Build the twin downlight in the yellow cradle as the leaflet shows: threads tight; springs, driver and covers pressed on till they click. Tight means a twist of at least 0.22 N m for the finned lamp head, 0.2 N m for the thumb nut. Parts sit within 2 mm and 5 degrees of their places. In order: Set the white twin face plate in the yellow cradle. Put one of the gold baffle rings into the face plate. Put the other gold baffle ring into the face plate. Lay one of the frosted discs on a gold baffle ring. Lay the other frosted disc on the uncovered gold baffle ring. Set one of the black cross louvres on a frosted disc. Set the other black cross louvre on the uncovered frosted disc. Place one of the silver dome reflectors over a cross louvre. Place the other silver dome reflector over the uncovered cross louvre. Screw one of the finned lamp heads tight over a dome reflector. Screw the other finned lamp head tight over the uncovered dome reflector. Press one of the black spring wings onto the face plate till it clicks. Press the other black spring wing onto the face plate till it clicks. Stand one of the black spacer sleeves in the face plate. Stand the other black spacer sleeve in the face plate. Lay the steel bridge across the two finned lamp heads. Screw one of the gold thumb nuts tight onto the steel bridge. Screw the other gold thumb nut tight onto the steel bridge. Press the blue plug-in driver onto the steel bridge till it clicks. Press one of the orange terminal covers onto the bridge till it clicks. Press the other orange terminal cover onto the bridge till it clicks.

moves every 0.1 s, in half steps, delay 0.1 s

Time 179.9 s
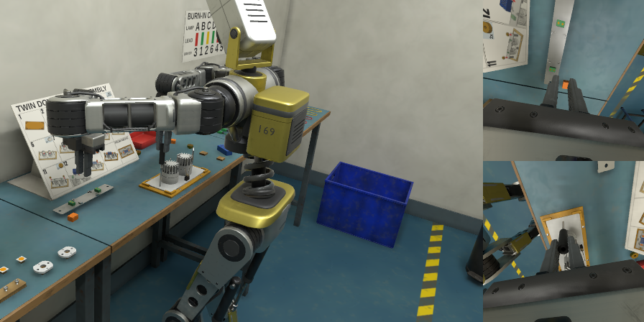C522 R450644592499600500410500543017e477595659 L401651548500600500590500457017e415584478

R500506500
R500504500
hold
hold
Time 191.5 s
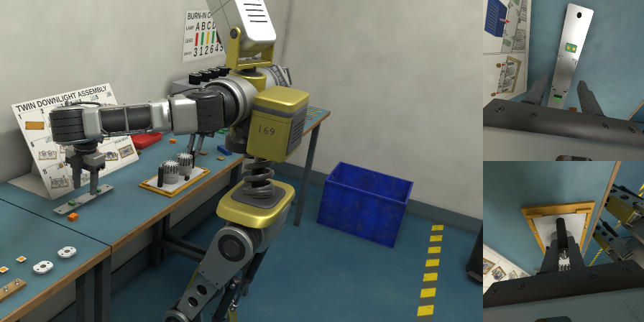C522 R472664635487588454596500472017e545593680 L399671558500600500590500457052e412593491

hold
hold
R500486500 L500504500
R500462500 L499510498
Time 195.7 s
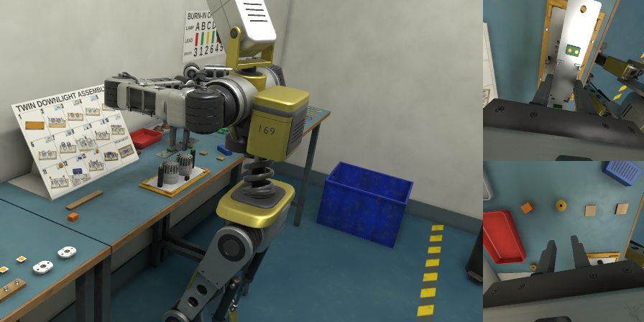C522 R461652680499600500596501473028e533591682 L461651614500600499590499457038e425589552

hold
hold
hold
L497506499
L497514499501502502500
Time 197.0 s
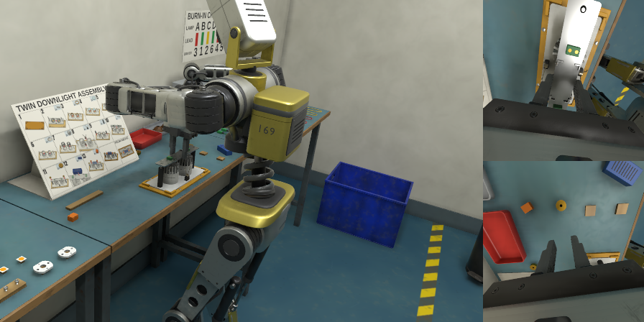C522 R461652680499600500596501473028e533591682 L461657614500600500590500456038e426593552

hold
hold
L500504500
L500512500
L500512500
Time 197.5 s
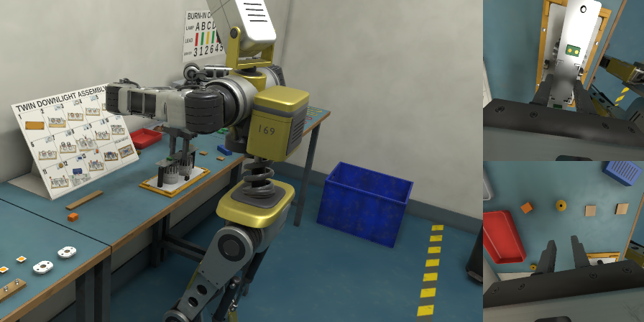C522 R461652680499600500596501473028e533591682 L461658614500600500590500456038e426593552

L500506500
L500502500
hold
hold
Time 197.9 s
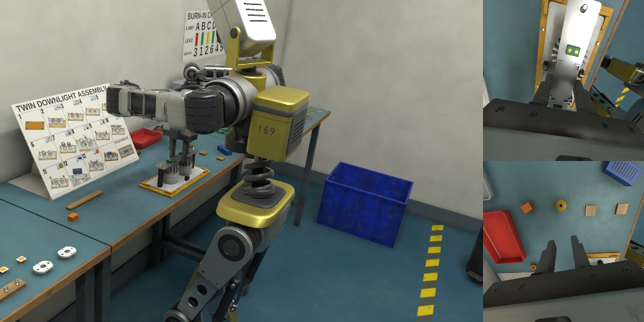C522 R461652680499600500596501473028e533591682 L461660614500600500590500456038e426594552

hold
L500500500500500500514
L500500500500500500511
hold
hold
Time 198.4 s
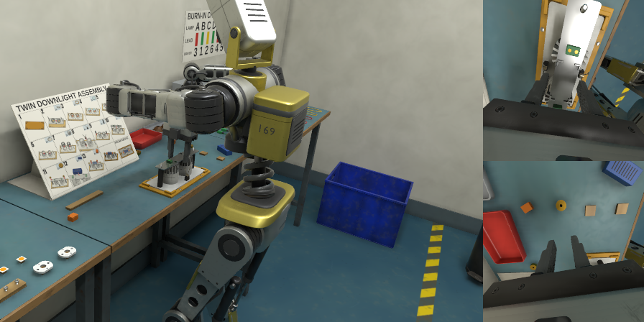C522 R461652680499600500596501473028e533591682 L461660614500600500590500456052e426594552

R490500495502488499509 L500486500
R473500487504470499500 L499462498
R452500476506448498500 L487446484500506500500
R432500469511430500500 L471442460498518501500
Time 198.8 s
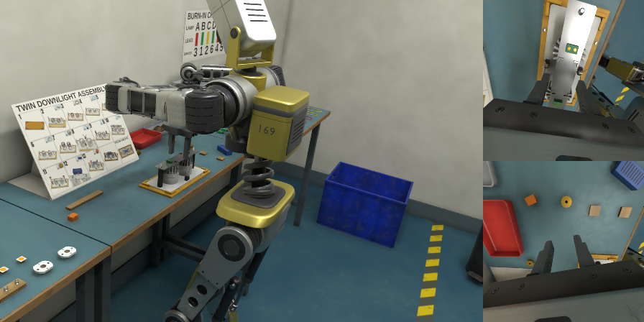C522 R458652679500600501599501483037e530592682 L461656614500600500590500456049e425592552

R421498462512416502500 L454460438498532501486
R415498458512410504500 L441492422499542498500
R412498457511408506500 L436518413499546498500
R410498456512408508500 L433526412500546500500
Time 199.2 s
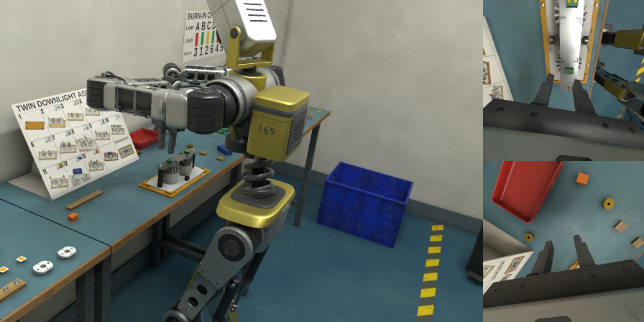C522 R439652670495600508587500550037e515595680 L450649599500600500575500434035e417587539

R414498456510412509500 L433526412498544501500
R419498459506416510500 L435526412498544501500
R436504467504432509500e462498485 L434524414498546501500
R462516480502460506500 L433524412498546501500
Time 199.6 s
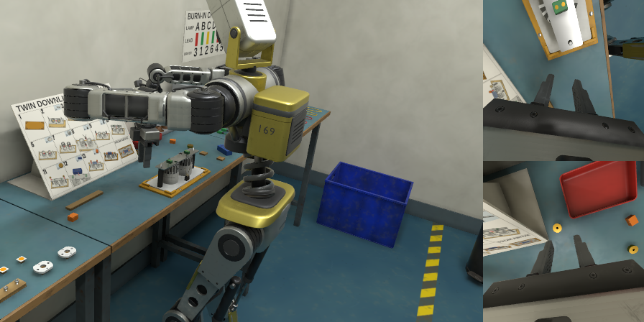C522 R421652661483598507539500592037e502597675 L436655580499600500549500413035e410587517

R484518491501482504500 L433524412500546500500
L435524412500546500500
R500502500 L435524412497546499500
L433526412498546501500
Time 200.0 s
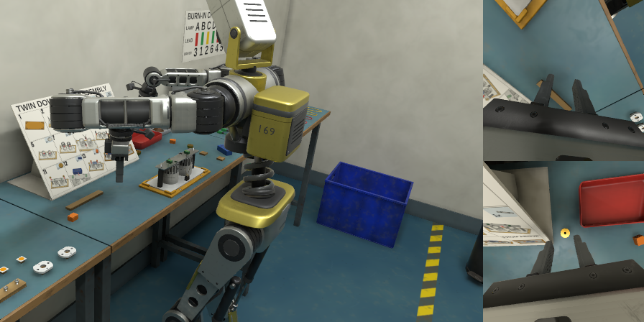C522 R418654659480598506527500596037e498597674 L421660561500600500516500401035e411587494

L433526412498546501500
L434524414500548500500e527492431
L437524415500546500500e527488438
L441522422498542501500e525494449
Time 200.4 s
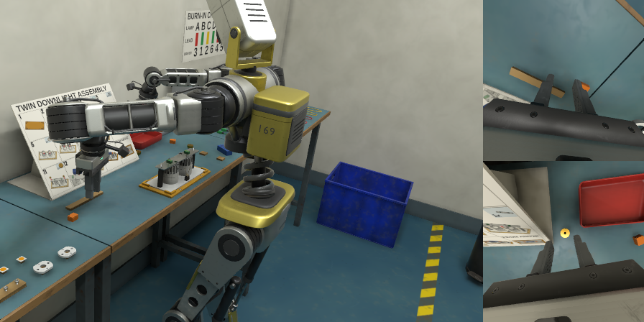C522 R418654659480598505527500596037e499597674 L407666542500600500482500402035e416586476

L455522440498532501500
L473526463500518500500
L487524484500508500500
hold
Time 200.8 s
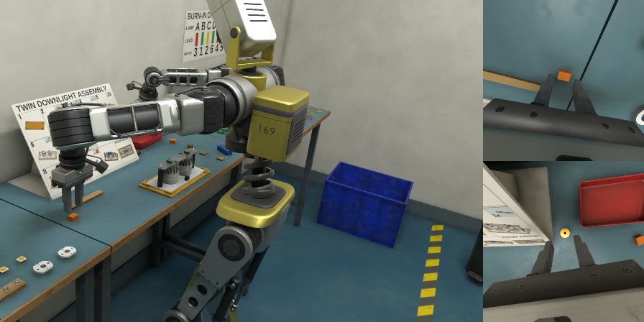C522 R418654659480598506527500596037e499597674 L399670531500600500463500407035e420586468

L500502500
hold
hold
R500512500
R500524500
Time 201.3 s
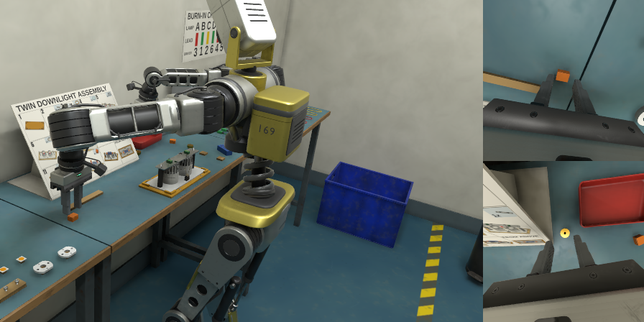C522 R418654659480598505527500596037e499597674 L398672530500600500462500407035e420587468

R500532500
R500536500
R500544500
R500552500
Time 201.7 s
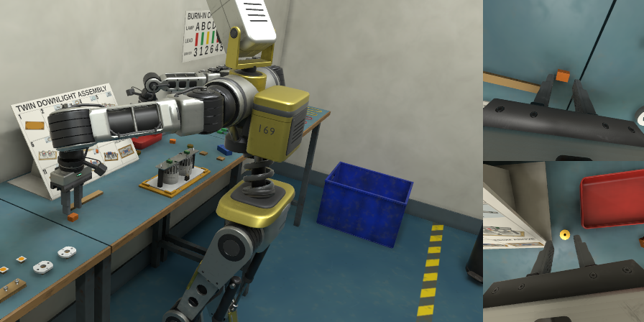C522 R417661659480598505527500596037e498600673 L398672530500600500462500407035e420587468

R500554500
R500554500
R500544500
R500534500
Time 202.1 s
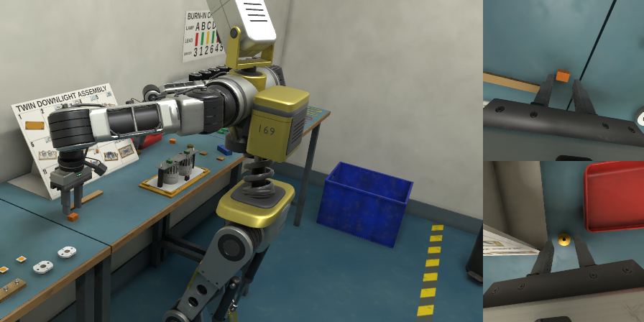C522 R417672659480598505527500596037e498605671 L398672530500600500462500407035e420587468

R500522500
R500516500
hold
hold
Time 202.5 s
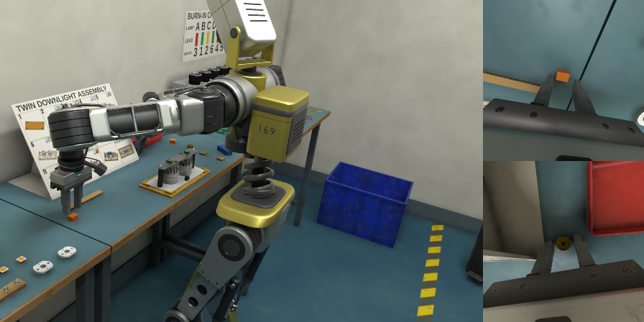C522 R418678659480598506527500596037e497607670 L398672530500600500462500407035e420587468

R500498500500500500463
hold
R500500500
hold
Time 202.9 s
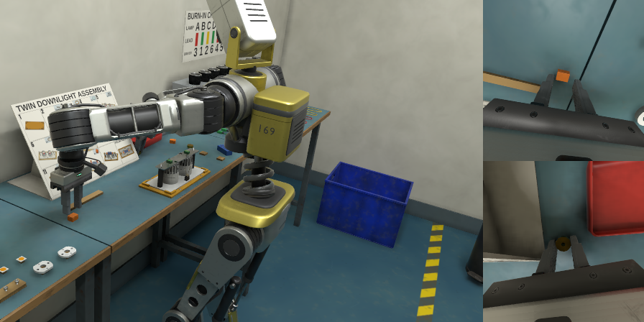C522 R418678659480598505527500596025e497607670 L398672530500600500462500407035e420587468

hold
hold
R500476500
R501450497
R505424491
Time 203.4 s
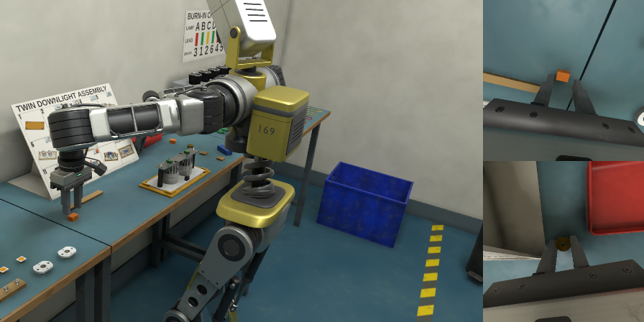C522 R417675659480598506527500596025e497606670 L398672530500600500462500407035e420587468

R511414479
R523426450
R538450421
R545472407
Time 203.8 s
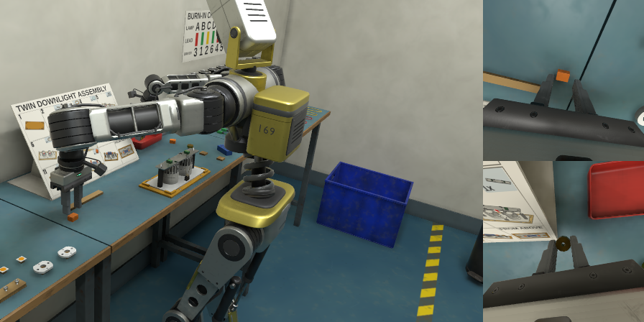C522 R421659651480598506527500596025e500600674 L398672530500600500462500407035e420587468

R547482402
R548488399
R548486397e476502488
R548486399
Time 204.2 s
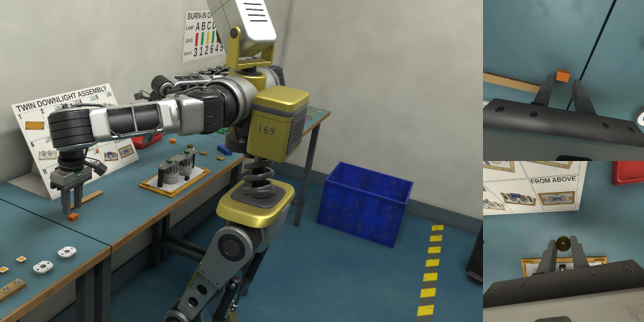C522 R432654629480598506527500596025e499601673 L398672530500600500462500407035e420587468

R548486399
R548488399
R547486402
R543488408
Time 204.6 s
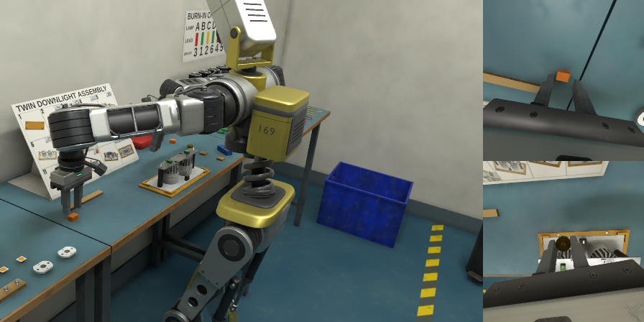C522 R442651608480598506527500596025e491603668 L398672530500600500462500407035e420587468

R539490418
R527500444
R517508467
R507508484
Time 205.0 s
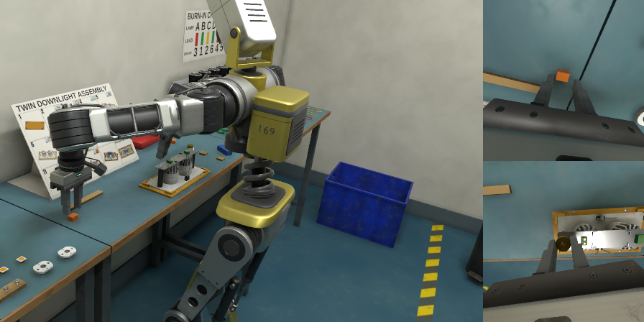C522 R450650593480598506527500596025e481606659 L398672530500600500462500407035e420587468

R502504495
hold
hold
R501508502
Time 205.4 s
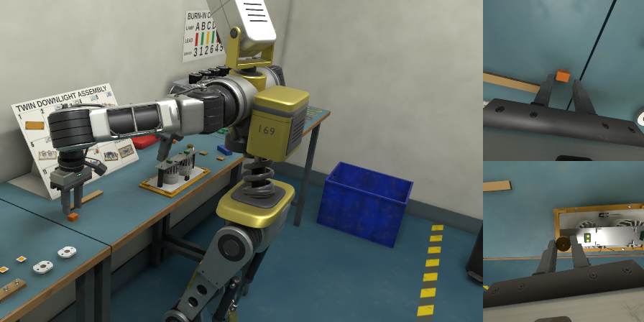C522 R450651591480598506527500596025e480607657 L398672530500600500462500407035e420587468

R501516502
R499514503
R498508501
R500510500
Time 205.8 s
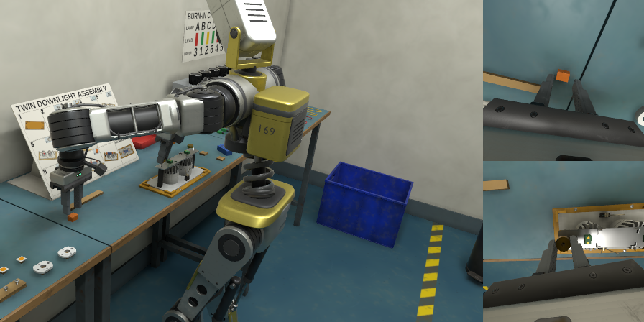C522 R450653592480598506527500596025e481608657 L398672530500600500462500407035e420587468

R502512499
R500514500
R500512500
R500508500
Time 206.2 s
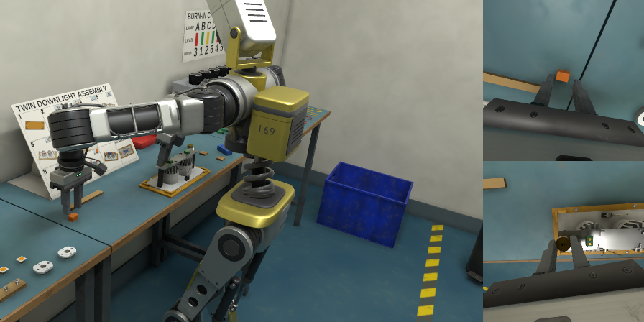C522 R450656591480598505527500596025e481609657 L398672530500600500462500407035e420587468

hold
hold
R501502502500500500514
R501502502500500500512
hold
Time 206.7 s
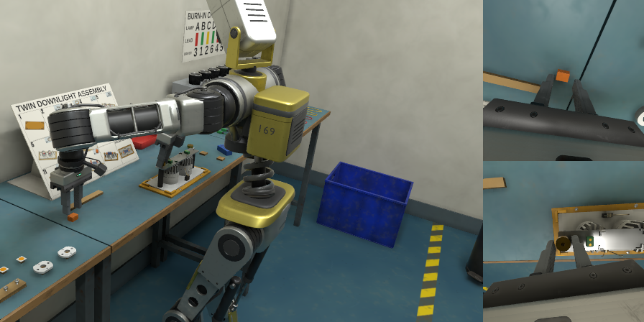C522 R450657592480598506527500596039e482610657 L398672530500600500462500407035e420587468

hold
R500500500499500496500
R500500500498500490500
R500500500495500483500
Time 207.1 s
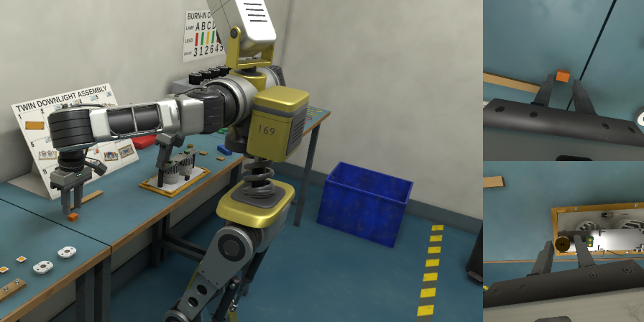C522 R450657592482598505527500596037e482610658 L398672530500600500462500407035e420587468

R499500498493500477500
R501500497493500477500
R502500499496500484500
R501500502497488493500
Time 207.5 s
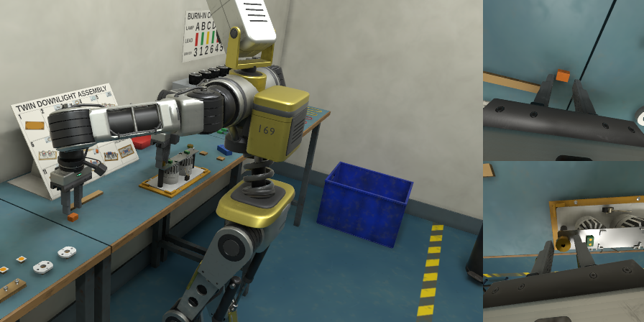C522 R450657591497600501527500596037e481609657 L398672530500600500462500407035e420587468

R500500500499464496500
R500500500499436498500
R500500500500408500500
R498500501501394502500
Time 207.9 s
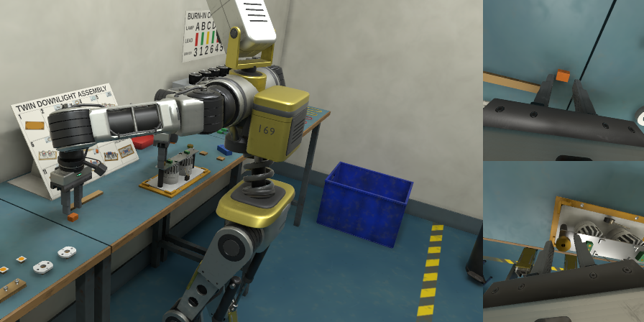C522 R451657591500600499492501600037e480608657 L398672530500600500462500407035e420587468

R500500500501388502500
R500500500500386500500
R500500500500386500500
R500500500500388500500
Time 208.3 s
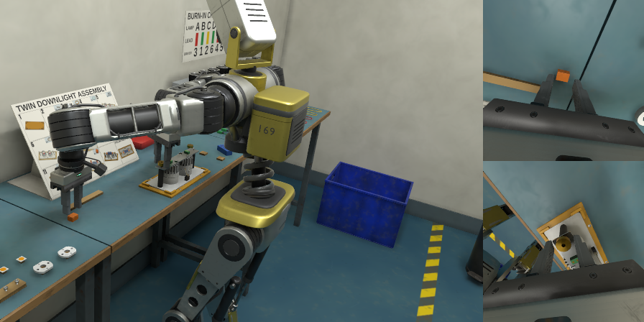C522 R450657592500600500420500560037e479603658 L398672530500600500462500407035e420587468

R500500500500388500500
R500498500500386500500
R500500500500386500500
R500500500500388500500
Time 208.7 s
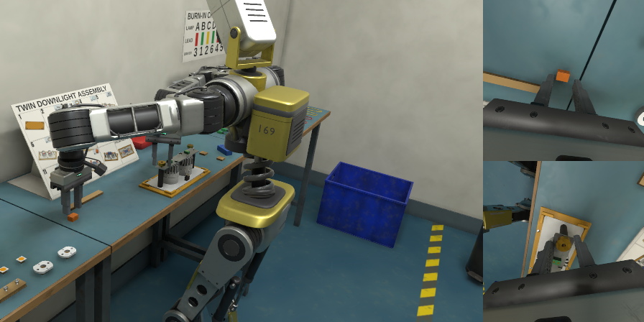C522 R450657592500600499402500479037e478598659 L398672530500600500462500407035e420587468

R500500500500388500500
R500500500500386500500e493476498
R500500500501386502500
R500500500501388502500
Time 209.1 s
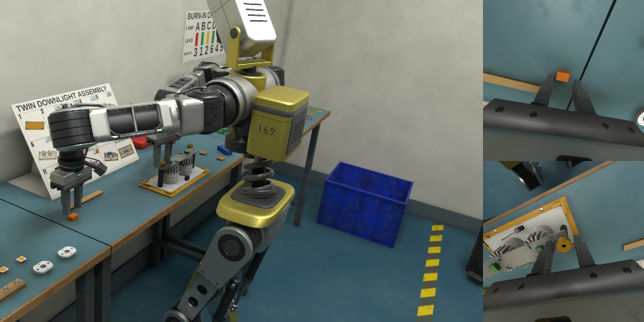C522 R450657592500600500451500413037e476594659 L398672530500600500462500407035e420587468

R500500500500388500500
R500500500502400499500
R500500500502422499500
R500500500500450500463
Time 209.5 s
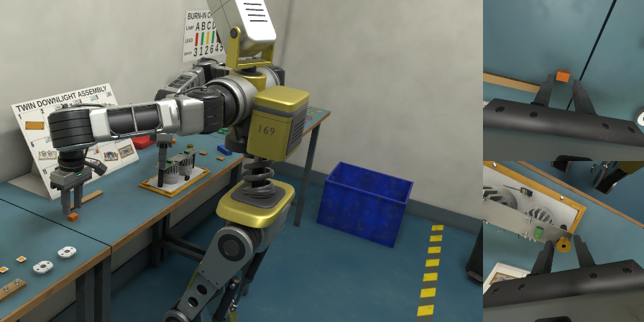C522 R450657592500600500519500402037e475590658 L398672530500600500462500407035e420587468

R500500500500478500500
hold
hold
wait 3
R500502500500504500500
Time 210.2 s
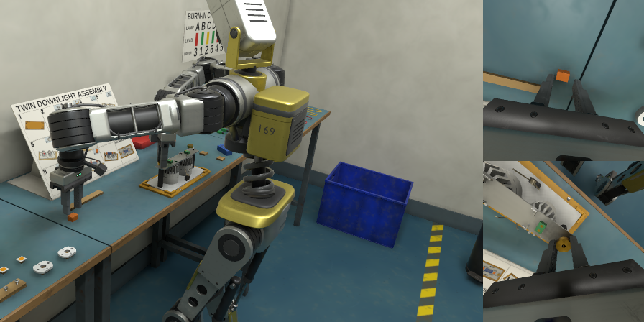C522 R450657591500600500541500409025e475589658 L398672530500600500462500407035e420587468

R500502500500524500500
R500502500500550500500
R501502502500580500500
R501502502500604500500
